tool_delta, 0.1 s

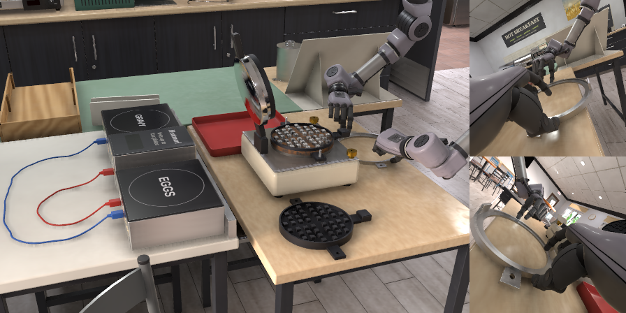R 354 717 1605, -8 87 -48, 1 -48 -88, 33, tips 22 17 124, 24 86 125, 5 43 75, -11 40 66, -27 38 59. L 457 717 1441, -3 82 57, 52 50 -70, 26, tips 16 -21 123, 24 -81 125, 5 -44 74, -11 -40 66, -27 -37 59. Base. Camera 747, 0 45 89, 100 0 0

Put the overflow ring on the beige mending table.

R496499492500500500506t497493500i500500500m500500499r500500499l500500500 L502501492500500500505t500507501i500500500m500500500r500499499l500499499 B500500500
